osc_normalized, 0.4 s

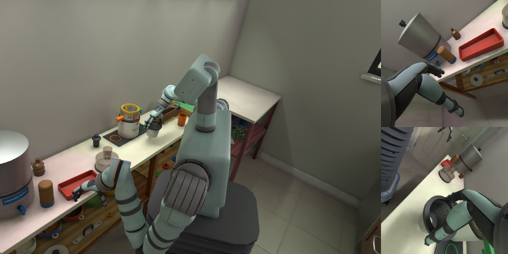R 316 -484 99, 1 2 -100, 56 83 3, 81, tips 12 -13 102, 18 92 103, 3 90 105. L 379 140 125, 0 0 -100, -100 0 0, 81, tips 13 10 103, 18 -89 104, 3 -89 105. Base. Camera 75 776 883, 3 -86 -50, -97 -14 19

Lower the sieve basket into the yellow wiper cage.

[0.033, -0.111, 0.362, 0.003, 0.002, -0.067, -0.89, 0.000, 0.000, 0.000, 0.000, 0.000, 0.000, 0.000, 0.000, 0.000, 0.000, 0.000, 0.000, 0.000, 0.000, 0.000, -1.00, 0.000, 0.000, 0.000, 0.000, 0.000, 0.000, 0.000, 0.000, 0.000, 0.000, 0.000, 0.000]
